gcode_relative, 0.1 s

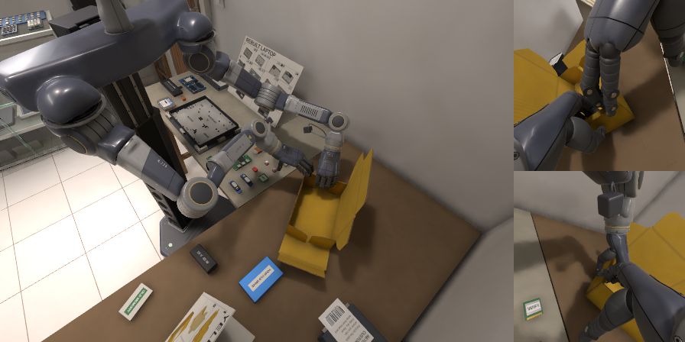R 467 185 81, 17 6 -98, 93 31 18, 96, tips 15 -12 123, 21 106 124, 3 108 123, -12 106 122, -27 101 104. L 568 207 43, 1 0 -100, -20 98 -1, 4, tips 15 -42 120, 20 -61 124, 4 -62 124, -12 -63 121, -28 -64 109. Base. Camera 648 -389 805, -32 53 -78, 87 50 -2

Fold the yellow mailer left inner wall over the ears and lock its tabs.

T1 G91 G1 X0.5 Y-0.8 Z-3.4
T2 G91 G1 X-0.4 Y-0.3 Z0.3 A0.0 B0.0 C0.0 S0.3
